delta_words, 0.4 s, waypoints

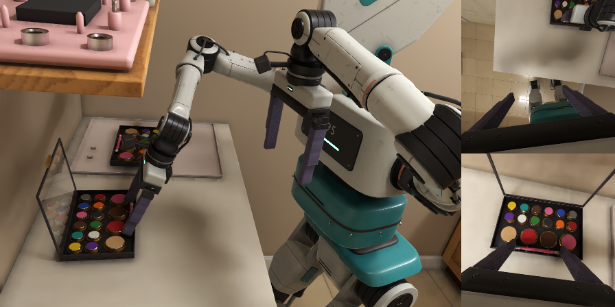R -182 647 804, -38 92 -7, -18 0 98, 117. L 158 390 699, 0 100 0, -40 0 92, 128. Base. Camera 683, 6 49 87, 99 -11 0

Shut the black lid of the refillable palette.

R down 6 tipaway 0 close 5 L right 0 B500500500
